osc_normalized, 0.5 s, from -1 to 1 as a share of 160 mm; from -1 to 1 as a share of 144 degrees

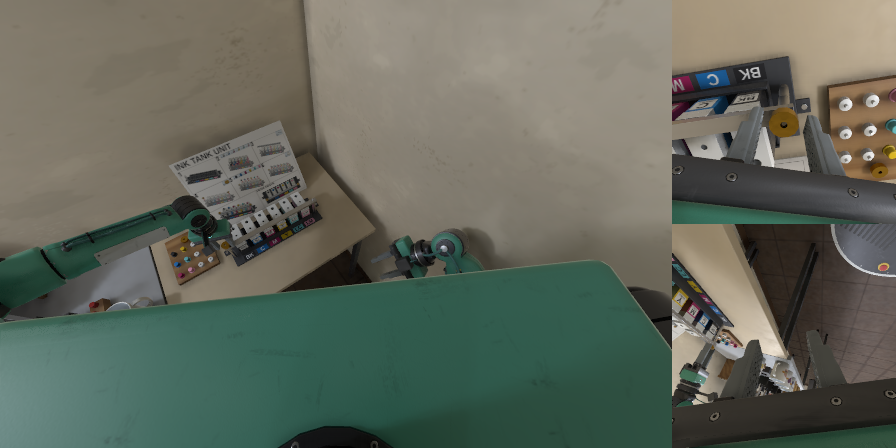R 316 -159 185, 4 67 -74, -82 -40 -41, 44. L 476 344 115, 0 0 -100, -15 99 0, 40. Base. Head -6 61. Camera 119 -6 828, 49 -5 -87, -11 -99 0

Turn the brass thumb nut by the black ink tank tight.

[0.000, 0.000, 0.000, 0.000, 0.000, 0.000, 0.20, 0.001, -0.001, -0.001, 0.001, 0.001, 0.438, 0.27, 0.000, 0.000, 0.000, 0.000, 0.000]
